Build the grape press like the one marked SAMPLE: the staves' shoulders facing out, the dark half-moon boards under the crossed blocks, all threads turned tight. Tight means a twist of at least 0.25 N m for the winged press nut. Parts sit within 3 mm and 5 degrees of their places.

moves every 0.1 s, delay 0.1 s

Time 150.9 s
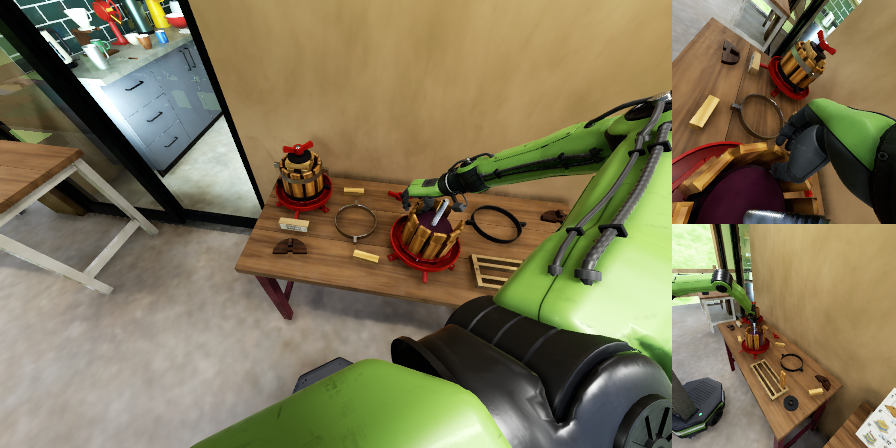C553 R565641368508599511416501554026t515526625i524567626m506567625r490540566e599538306 E477553

R499480499e500480500
R500487499e500486500
hold
hold
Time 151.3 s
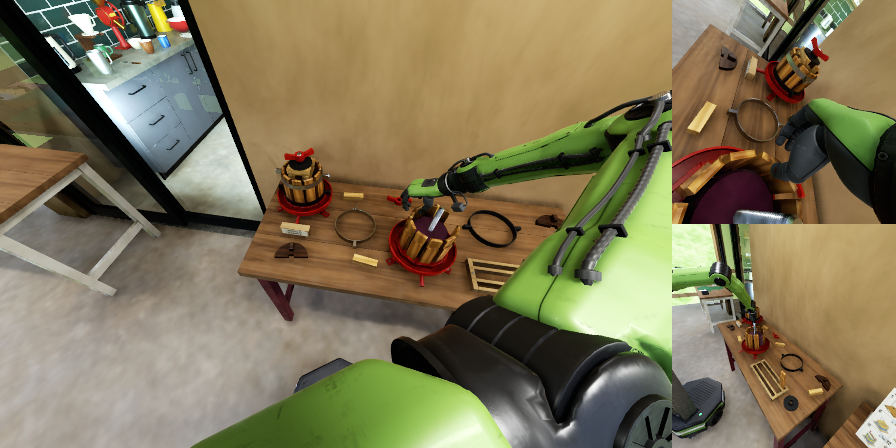C553 R565641368508599511416501554026t515526625i524567626m506567625r490540566e599539306 E477553

hold
hold
hold
R505495508502502500500
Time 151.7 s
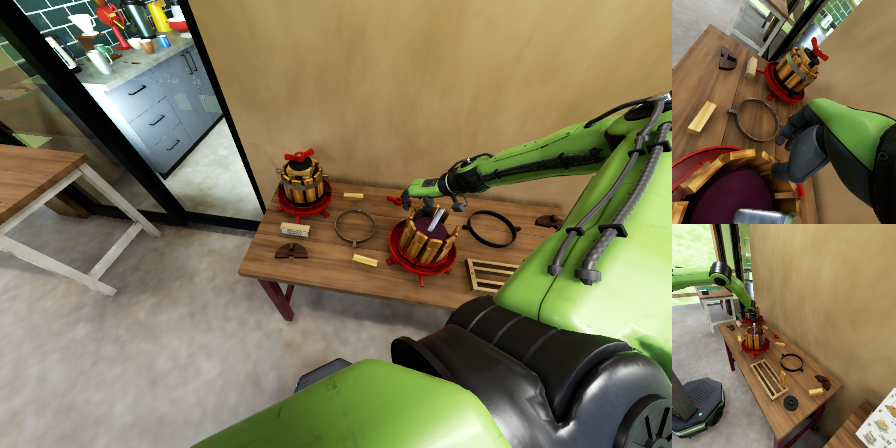C553 R565641368508599511416501554026t515526625i524567626m506567625r490540566e599539306 E477553

R512491517504504499500
R525490523505508499500
R536492525505511498500
R546497521504513498500
